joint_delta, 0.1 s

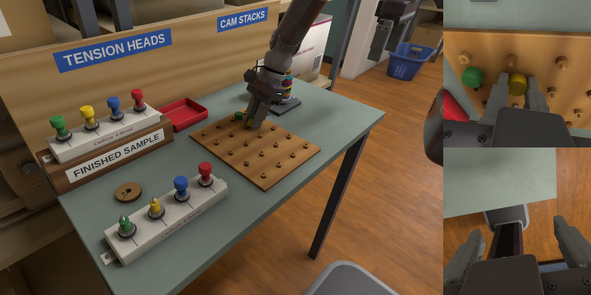R joints -6 4 24 125 0 27 6, 331 -160 211, 0 0 -100, 0 -100 0, 94. L joints -17 51 34 65 -35 35 -54, 513 124 30, 10 32 -94, -98 20 -3, 25. Torso joints 833. Base. Camera 87 637 454, 58 -53 -62, -67 -74 1

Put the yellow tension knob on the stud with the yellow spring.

R500499500501500500500500 L499486499510508504498494 B500500500
